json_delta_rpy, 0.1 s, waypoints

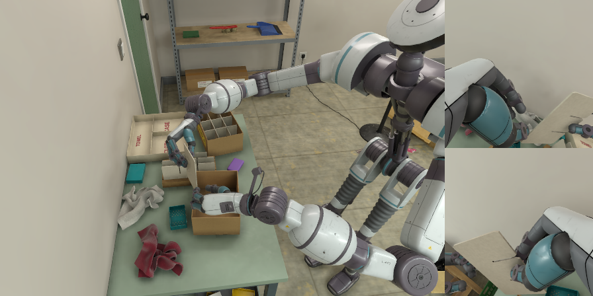R 765 -281 292, 14 86 -48, 99 -15 2, 0, tips 21 48 152, 30 66 154, 6 67 154. L 774 -127 287, -2 -89 -46, -100 3 0, 17, tips 21 -40 153, 30 -77 155, 6 -77 154. Base. Camera 1051 493 1084, -36 -65 -67, -87 50 -1

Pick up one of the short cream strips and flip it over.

{"right": {"position": {"x": 1.8, "y": 4.1, "z": 1.2}, "rotation": {"roll": 1.4, "pitch": 0.6, "yaw": -1.3}, "thumb": {"thumb_x": 2.9, "thumb_y": 20.6, "thumb_z": -8.2}, "index": {"index_x": -0.6, "index_y": -14.4, "index_z": -6.3}, "middle": {"middle_x": 0.3, "middle_y": -7.2, "middle_z": -3.2}}, "left": {"position": {"x": -0.3, "y": -1.1, "z": 0.0}, "thumb": {"thumb_x": -0.2, "thumb_y": 0.4, "thumb_z": 0.5}, "index": {"index_x": 0.0, "index_y": -0.3, "index_z": 0.5}, "middle": {"middle_x": 0.0, "middle_y": 0.0, "middle_z": -0.2}}, "base": {"forward": 0.1, "left": -0.3, "turn_left": 0.0}}
